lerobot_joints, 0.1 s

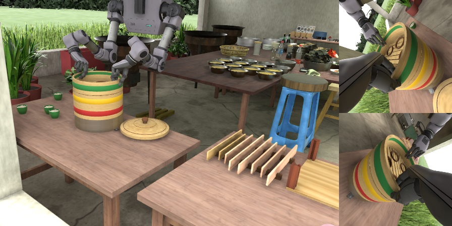R joints 22 -6 104 31 -104 -82, 538 -136 262, 35 0 -94, 0 100 0, 3, tips 15 41 124, 22 59 125, 5 58 125, -12 43 56, -28 40 51. L joints 21 -7 105 31 -103 -82, 535 131 261, 35 0 -94, 0 100 -1, 3, tips 15 -38 124, 21 -55 125, 5 -56 125, -12 -43 55, -28 -40 51. Torso joints 527. Base. Camera 1884 1079 711, -85 -40 -35, -44 90 5
{"right_j1.pos": 21.8, "right_j2.pos": -6.4, "right_j3.pos": 104.5, "right_j4.pos": 31.4, "right_j5.pos": -103.5, "right_j6.pos": -82.0, "right_grip.pos": 3, "right_thumb_x.pos": 15.3, "right_thumb_y.pos": 41.0, "right_thumb_z.pos": 123.7, "right_index_x.pos": 21.5, "right_index_y.pos": 58.9, "right_index_z.pos": 124.9, "right_middle_x.pos": 5.0, "right_middle_y.pos": 58.4, "right_middle_z.pos": 124.5, "right_ring_x.pos": -11.8, "right_ring_y.pos": 42.8, "right_ring_z.pos": 55.6, "right_little_x.pos": -27.7, "right_little_y.pos": 40.0, "right_little_z.pos": 51.0, "left_j1.pos": 21.4, "left_j2.pos": -7.0, "left_j3.pos": 104.8, "left_j4.pos": 31.2, "left_j5.pos": -103.4, "left_j6.pos": -81.8, "left_grip.pos": 3, "left_thumb_x.pos": 15.0, "left_thumb_y.pos": -37.8, "left_thumb_z.pos": 124.1, "left_index_x.pos": 21.1, "left_index_y.pos": -55.2, "left_index_z.pos": 125.1, "left_middle_x.pos": 5.0, "left_middle_y.pos": -55.8, "left_middle_z.pos": 125.5, "left_ring_x.pos": -11.8, "left_ring_y.pos": -43.0, "left_ring_z.pos": 55.5, "left_little_x.pos": -27.8, "left_little_y.pos": -40.5, "left_little_z.pos": 51.1, "t1.pos": 527.5, "forward.pos": 0.0, "left.pos": 0.0, "turn_left.pos": 0.0}

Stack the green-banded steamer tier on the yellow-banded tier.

{"right_j1.pos": 21.7, "right_j2.pos": -6.4, "right_j3.pos": 104.4, "right_j4.pos": 31.3, "right_j5.pos": -103.3, "right_j6.pos": -82.0, "right_grip.pos": 0, "right_thumb_x.pos": 19.6, "right_thumb_y.pos": 64.0, "right_thumb_z.pos": 112.6, "right_index_x.pos": 20.5, "right_index_y.pos": 46.1, "right_index_z.pos": 119.9, "right_middle_x.pos": 5.0, "right_middle_y.pos": 47.0, "right_middle_z.pos": 119.1, "right_ring_x.pos": -11.6, "right_ring_y.pos": 42.4, "right_ring_z.pos": 55.9, "right_little_x.pos": -27.5, "right_little_y.pos": 40.1, "right_little_z.pos": 50.9, "left_j1.pos": 21.4, "left_j2.pos": -7.1, "left_j3.pos": 104.7, "left_j4.pos": 31.1, "left_j5.pos": -103.2, "left_j6.pos": -81.7, "left_grip.pos": 0, "left_thumb_x.pos": 19.6, "left_thumb_y.pos": -62.7, "left_thumb_z.pos": 112.2, "left_index_x.pos": 20.2, "left_index_y.pos": -42.4, "left_index_z.pos": 119.2, "left_middle_x.pos": 5.0, "left_middle_y.pos": -42.9, "left_middle_z.pos": 119.0, "left_ring_x.pos": -11.6, "left_ring_y.pos": -42.6, "left_ring_z.pos": 55.9, "left_little_x.pos": -27.6, "left_little_y.pos": -40.6, "left_little_z.pos": 51.1, "t1.pos": 527.5, "forward.pos": 0.2, "left.pos": 0.2, "turn_left.pos": 0.0}
